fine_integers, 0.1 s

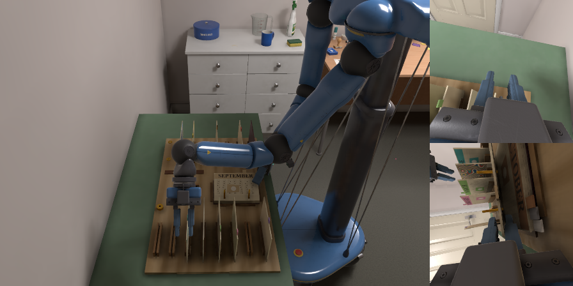R 351 220 53, 49 83 -26, 2 -31 -95, 15. L 600 548 190, 0 71 -71, 100 0 0, 26. Base. Camera 525 1143 973, -1 -79 -62, -100 2 0
35070,21999,5285,-18364,3321,-4920,1550,60025,54843,18966,-17607,-17591,-7355,2647,0,0,0

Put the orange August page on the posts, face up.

32943,20943,5357,-18411,2753,-4497,1547,60009,54822,18991,-17607,-17590,-7359,2647,1,-15,0
